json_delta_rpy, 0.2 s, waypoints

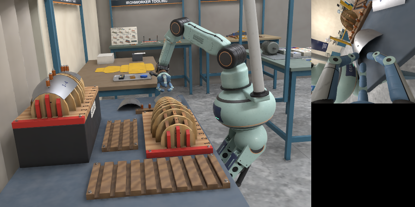R 312 -203 53, 1 94 -34, 0 -34 -94, 23, tips 0 -20 146, 17 9 147, -17 9 146. Base. Camera 505 1695 517, -6 -96 -28, -100 8 -5

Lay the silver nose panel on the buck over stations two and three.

{"arm": {"position": {"x": -0.5, "y": 10.4, "z": -3.0}, "thumb": {"thumb_x": 0.0, "thumb_y": -0.1, "thumb_z": 0.0}, "index": {"index_x": 0.3, "index_y": 0.2, "index_z": 0.1}, "middle": {"middle_x": 0.3, "middle_y": 0.6, "middle_z": -0.4}}, "base": {"forward": 0.0, "left": 0.2, "turn_left": 0.0}}
